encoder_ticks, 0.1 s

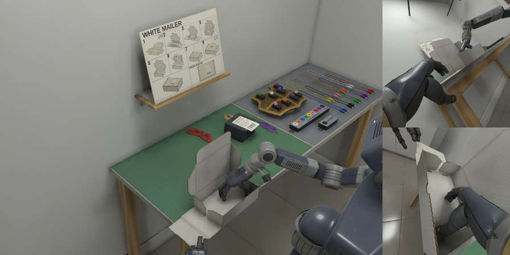R joints 9 53 -52 76 51 -72 -15, 536 57 778, 1 1 -100, 49 87 2, 80, tips 15 -4 124, 24 92 125, 7 92 125, -10 40 62, -22 39 56. L joints 83 13 -32 77 101 -97 -92, 419 326 760, 61 -59 -53, -38 37 -85, 65, tips 15 -7 125, 24 -87 126, 7 -86 125, -10 -40 66, -21 -39 59. Torso joints 440. Base. Camera -263 921 1952, 64 -51 -58, -62 -78 1
2147,2649,1454,2917,2628,1223,1883,80,15,-4,124,24,92,125,7,92,125,-10,40,62,-22,39,56,2996,2199,1685,2922,3203,949,1005,65,15,-7,125,24,-87,126,7,-86,125,-10,-40,66,-21,-39,59,440,0,0,2048

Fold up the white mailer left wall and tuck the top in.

2153,2629,1448,2910,2623,1241,1870,66,15,3,125,24,92,125,7,92,126,-10,41,62,-21,39,57,2968,2203,1695,2788,3260,921,889,65,15,-7,124,24,-87,126,7,-86,125,-10,-40,66,-21,-39,60,439,0,0,2048
